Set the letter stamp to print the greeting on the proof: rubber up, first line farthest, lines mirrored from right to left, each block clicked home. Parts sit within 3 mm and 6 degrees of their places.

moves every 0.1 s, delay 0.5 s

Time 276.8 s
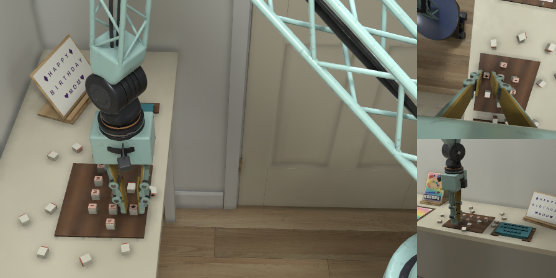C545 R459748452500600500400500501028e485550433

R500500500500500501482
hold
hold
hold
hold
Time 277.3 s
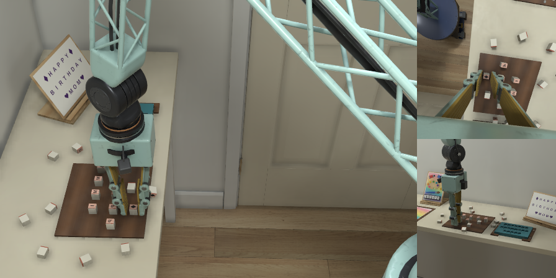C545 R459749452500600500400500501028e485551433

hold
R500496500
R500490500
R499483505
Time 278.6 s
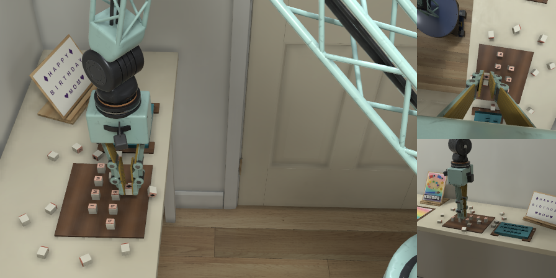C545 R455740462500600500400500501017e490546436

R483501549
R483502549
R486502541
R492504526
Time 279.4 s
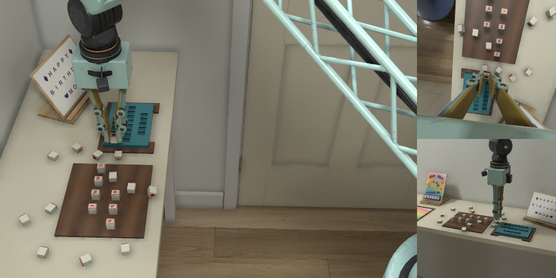C545 R441740506501600498400501501017e493565457

R500505499
R500503500
R500502500
hold
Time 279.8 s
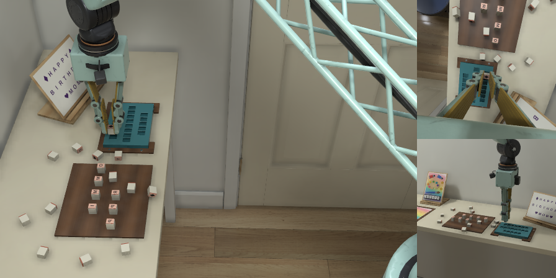C545 R439743511500600500400500501017e493568458

hold
hold
R501502500
R501504501500501500500
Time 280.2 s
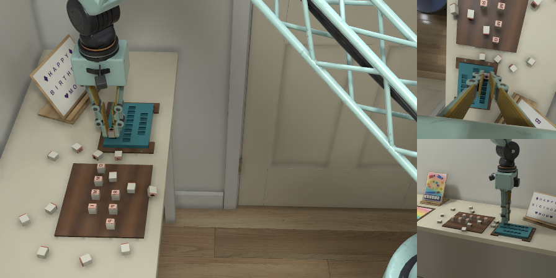C545 R439745511500600500400500501017e492569458

R500504501
R499503501
R500501499
hold
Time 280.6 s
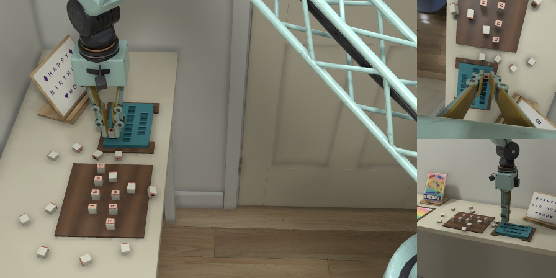C545 R439745511500600500400500501017e492569458

R501501499
R501502500
R501503500
R500506500
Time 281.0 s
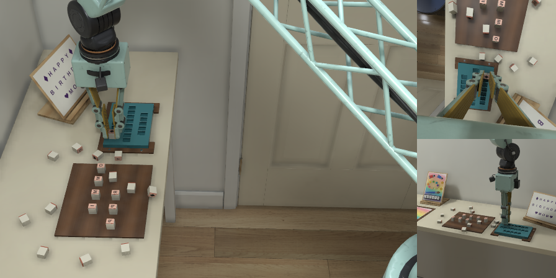C545 R439747511500600500400500502017e492570459

R500510500
R500511500
R500512500
hold
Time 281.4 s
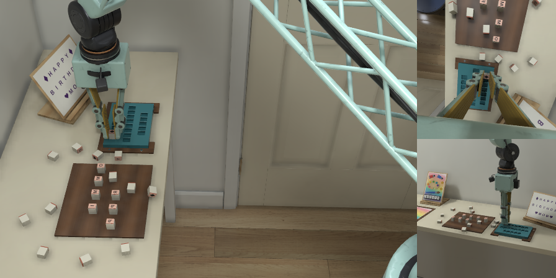C545 R439747511500600500400500502017e492570459

hold
R500507500
R500504500500500500510
R500503500500500500505
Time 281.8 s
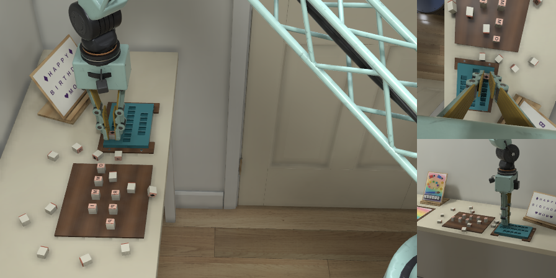C545 R439748511500600500400500502017e491571459

hold
hold
R500498500
R500494500
R499488499
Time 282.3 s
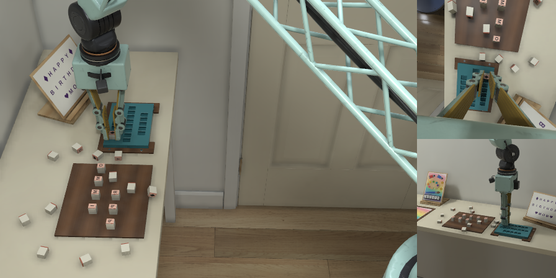C545 R439748511500600500400500502017e491571459

R499483492
R498482482500500500503
R496487468500499500500
R494495456499499499505
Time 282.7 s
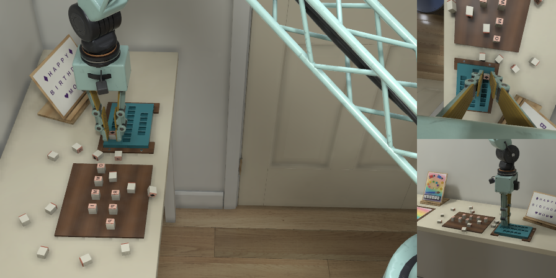C545 R439749511500600500400500502022e491571459

R493501451499499499500
R494502455
R496505470
R498509487
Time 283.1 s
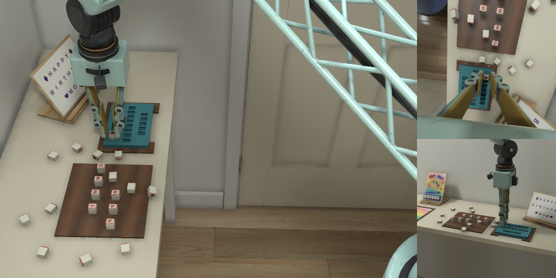C545 R439742508499600501400499502022e492565456

R500509498
R500506500
hold
hold
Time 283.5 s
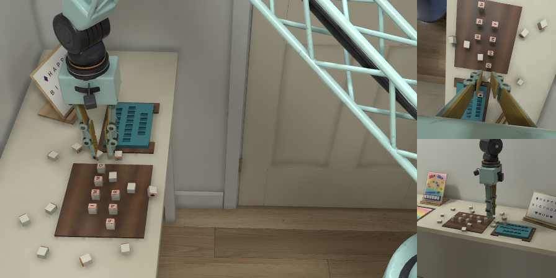C545 R436742487500600501400500500027e486559444

hold
R500504500
R500507500
R500509500
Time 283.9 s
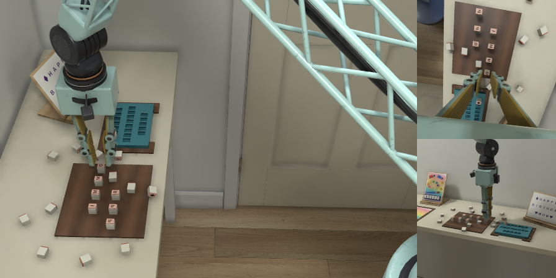C545 R436745485500600500400500500027e485561445

R500508500
R500506500
hold
R500500500
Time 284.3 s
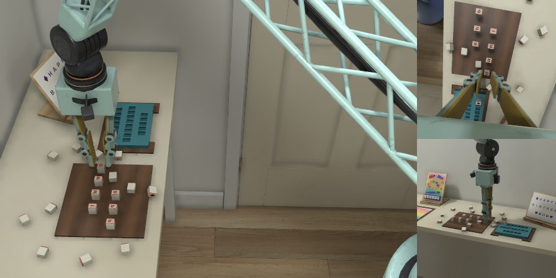C545 R436746485500600500400500500027e485562445

R500500500500501500482
hold
hold
hold
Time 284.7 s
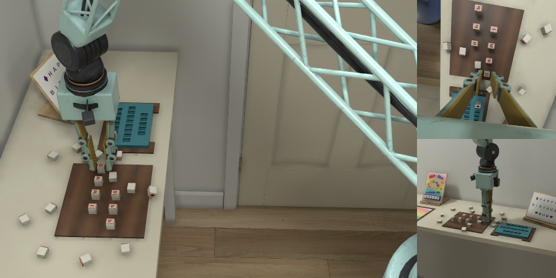C545 R436749485500600500400500500027e484564446

hold
hold
R500499500
R500494500
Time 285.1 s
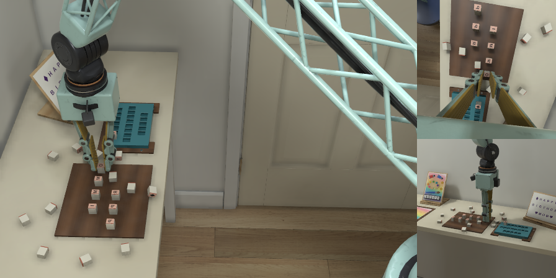C545 R436749485500600500400500501018e484564446

R500488501
R503481506
R507478514
R514485527
R520495538
R522502543
